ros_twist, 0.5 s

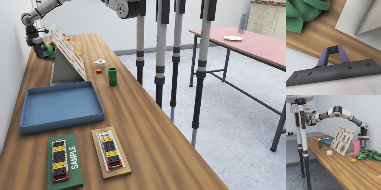R 723 -316 69, -12 -9 -99, -56 83 -1, 31. Base. Camera 634 1242 501, -32 -84 -44, -93 36 0

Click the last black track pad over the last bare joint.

twist: {linear: {x: 0.006, y: 0.221, z: 0.060}, angular: {x: 0.00, y: 0.00, z: 0.71}}
gripper: {position: 0.000}
cmd_vel: {linear: {x: 0.000, y: 0.000}, angular: {z: 0.000}}
